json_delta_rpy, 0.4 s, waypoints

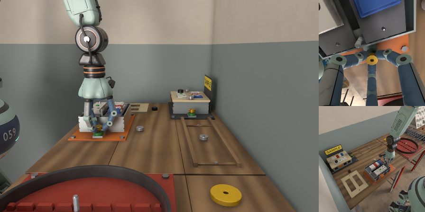R 338 -21 37, 0 1 -100, 60 -80 -1, 18, tips 0 -17 146, 16 7 145, -14 8 145. Base. Camera 464 -718 271, 8 97 -24, 100 -8 0

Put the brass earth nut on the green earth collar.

{"arm": {"position": {"x": 0.1, "y": -0.3, "z": -0.5}, "rotation": {"roll": -0.1, "pitch": 0.0, "yaw": -2.0}, "grip": 0.03, "thumb": {"thumb_x": 0.0, "thumb_y": 15.0, "thumb_z": -7.0}, "index": {"index_x": -19.1, "index_y": -9.0, "index_z": -11.0}, "middle": {"middle_x": 16.9, "middle_y": -12.0, "middle_z": -10.0}}, "base": {"forward": -0.5, "left": -0.4, "turn_left": 0.0}}
